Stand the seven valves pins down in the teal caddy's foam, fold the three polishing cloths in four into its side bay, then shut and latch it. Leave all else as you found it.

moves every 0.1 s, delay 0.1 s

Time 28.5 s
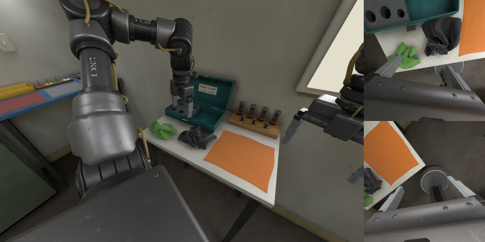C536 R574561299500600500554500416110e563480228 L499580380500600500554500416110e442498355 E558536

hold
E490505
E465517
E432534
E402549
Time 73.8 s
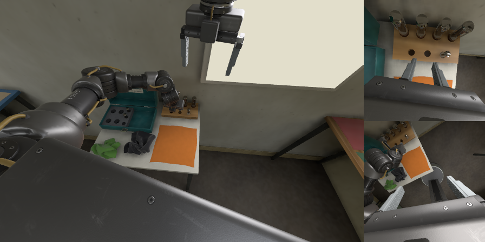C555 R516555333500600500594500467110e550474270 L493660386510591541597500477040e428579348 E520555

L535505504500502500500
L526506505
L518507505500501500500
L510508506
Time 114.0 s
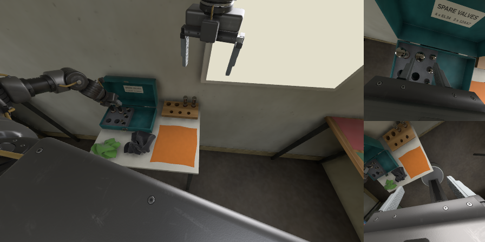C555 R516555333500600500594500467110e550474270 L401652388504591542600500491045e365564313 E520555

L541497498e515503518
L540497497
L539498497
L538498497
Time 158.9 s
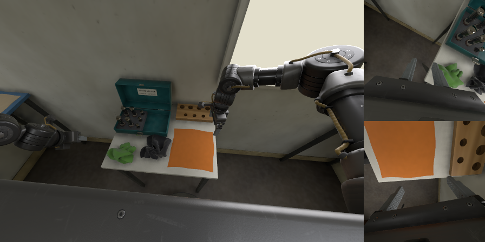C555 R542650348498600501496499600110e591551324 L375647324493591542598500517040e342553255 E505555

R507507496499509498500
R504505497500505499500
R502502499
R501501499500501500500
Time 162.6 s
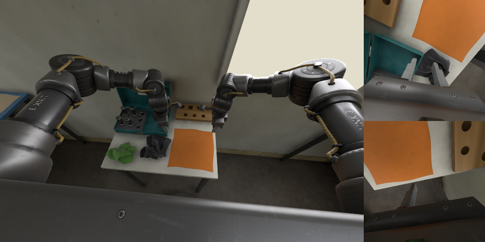C555 R544660350500600500508500600040e589560324 L479655349504600501510501401040e421563335 E505555

R500507502 L516512512500510502500
R499508501 L514512510500508502500
R500509501 L511512508500506501500
R500509501 L508512507500504501500
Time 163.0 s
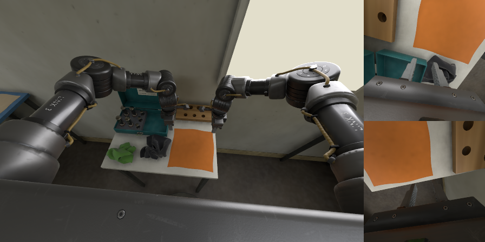C555 R544663351500600500508500600040e588562324 L485660353501600500496500400040e433565336 E505555

R500511501 L506514505
R499513500 L506517503
R500517501 L504521503
R500519501 L503522503
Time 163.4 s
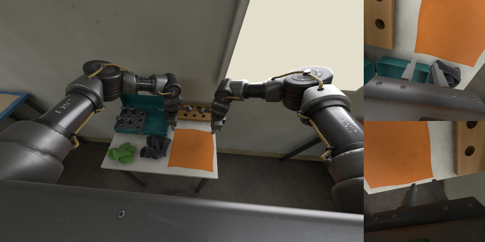C555 R544668351500600500508500600040e587565323 L488666356500600500492500400040e438568335 E505555

R500521501 L503524503
R500522500 L503524503e512513496
R500521500 L503524502
R500519500 L502522502
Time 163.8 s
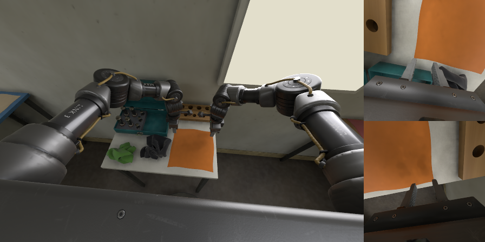C555 R544676352500600500508500600040e584571323 L490675357500600499492499400040e443574334 E505555

R500516501 L502518501
R500512501 L501514501
R500507500
hold
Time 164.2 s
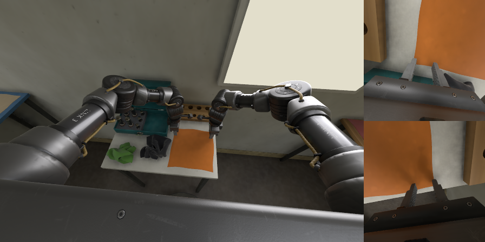C555 R544682352500600500508500600040e582576322 L490682357500600500492500400040e446579332 E505555

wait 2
L500500500
hold
R500502500 L500502500
R500503500 L500503499
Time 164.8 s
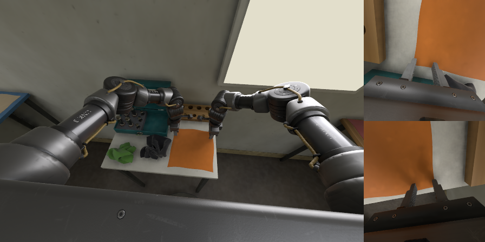C555 R544683352500600500508500600040e582576322 L490683358500600500492500400040e447580332 E505555

R500505500 L500505499
R500505500 L500505500
R500505499 L500505500
R500504500 L500504500
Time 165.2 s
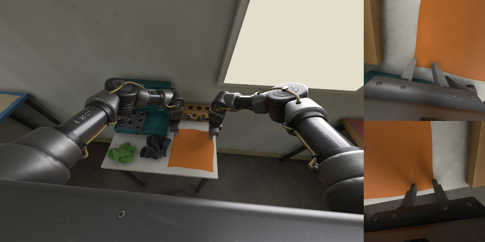C555 R544685352500600500508500600040e581577322 L490685357500600500492500400040e447581331 E505555

hold
hold
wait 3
R500503500500500500495 L500503500500500500495
R500502500500500500490 L500502500500500500490
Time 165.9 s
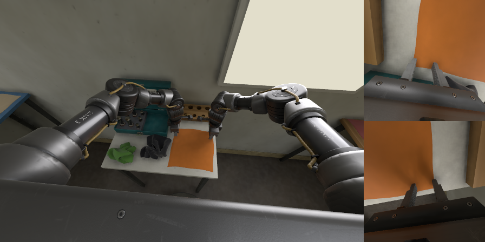C555 R545685353500600500508500600040e581578322 L490685358500600500492500400040e448581332 E505555

hold
hold
hold
R500502500500500500496 L499502500500500500496
